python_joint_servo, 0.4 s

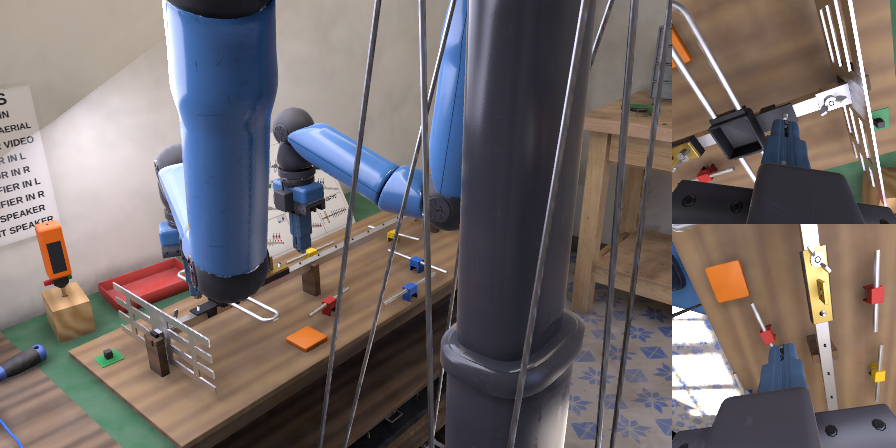R joints -9 -1 112 0 -112 -78, 417 -161 169, 0 0 -100, 100 -5 0, 2. L joints -23 11 93 0 -104 171, 471 50 142, 0 0 -100, 53 85 0, 2. Torso joints 829. Base. Camera -420 582 666, 65 -65 -38, -72 -69 -4
right.servo_j([-0.164, -0.011, 1.960, -0.003, -1.949, -1.362])
right.gripper.move(0.002)
left.servo_j([-0.401, 0.197, 1.618, 0.000, -1.815, 2.988])
left.gripper.move(0.002)
torso.move(0.829)
base.move(0.000, 0.000, 0.000)

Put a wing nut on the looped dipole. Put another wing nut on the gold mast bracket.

right.servo_j([-0.166, 0.054, 1.885, 0.005, -1.936, -2.111])
right.gripper.move(0.000)
left.gripper.move(0.000)
